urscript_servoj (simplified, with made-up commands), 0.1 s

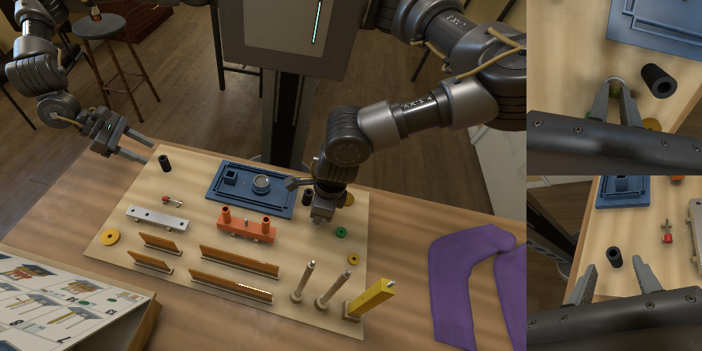R joints 88 64 -108 103 -49 39 -151, 429 -303 885, -19 72 -67, 97 26 1, 53. L joints 100 23 -123 113 -60 -2 86, 462 188 832, 0 0 -100, -100 1 0, 17. Torso joints 705. Base. Camera 829 128 1442, -59 -14 -80, -26 96 2
right: servoj([1.5385, 1.1248, -1.8833, 1.7891, -0.8630, 0.6745, -2.6331])
right: rq_move(131)
left: servoj([1.7479, 0.4055, -2.1501, 1.9716, -1.0427, -0.0384, 1.4932])
left: rq_move(216)
set_torso([0.705])
set_base([0.000, 0.000, 0.0000])

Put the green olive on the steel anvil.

right: servoj([1.5387, 1.1239, -1.8835, 1.7881, -0.8635, 0.6751, -2.6330])
left: servoj([1.7768, 0.4111, -2.1352, 1.9878, -1.0602, -0.0121, 1.5054])
left: rq_move(219)
set_base([0.000, 0.000, 0.0005])
